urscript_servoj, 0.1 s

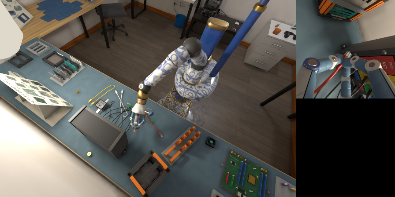R joints 17 38 -17 102 97 40 -59, 659 -195 149, 77 17 -62, 47 -80 37, 3, tips 0 -14 146, 1 0 140, -12 7 146. Torso joints 515. Base. Camera 905 -47 953, -49 -18 -85, -44 89 7
servoj([0.3016, 0.6554, -0.2964, 1.7800, 1.6997, 0.7012, -1.0276])
rq_move(250)
set_thumb([0.000, -0.014, 0.146])
set_index([0.001, 0.000, 0.140])
set_middle([-0.012, 0.007, 0.146])
set_torso([0.515])
set_base([0.000, 0.000, 0.0000])

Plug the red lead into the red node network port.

servoj([0.2743, 0.5960, -0.3167, 1.7944, 1.7353, 0.5792, -0.9140])
rq_move(255)
set_thumb([0.000, -0.003, 0.140])
set_index([-0.002, -0.001, 0.138])
set_middle([0.000, -0.005, 0.138])
set_base([0.000, 0.000, -0.0001])
